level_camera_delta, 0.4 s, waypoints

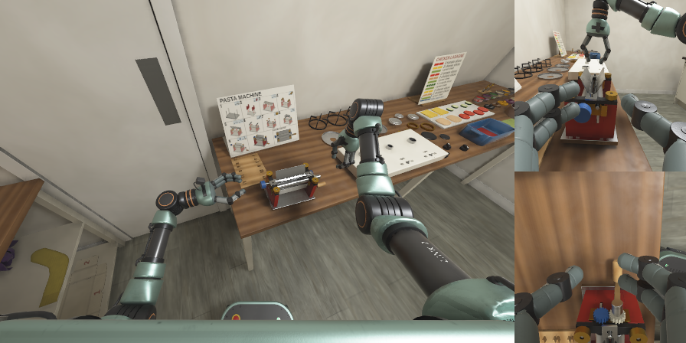R 333 520 511, 0 100 7, 29 7 -96, 34, tips 0 -26 145, 12 25 147, -12 25 147. L -65 503 370, 96 -4 29, 29 0 -96, 40, tips 0 29 146, 12 -28 147, -12 -28 147. Base. Head 0 49. Camera 671, 0 76 65, 100 0 0

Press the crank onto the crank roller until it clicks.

R501499499500500500499t500500500i500500500m500499499 L500500500500500500499t500500500i500500500m500501500 B500500500 E500500
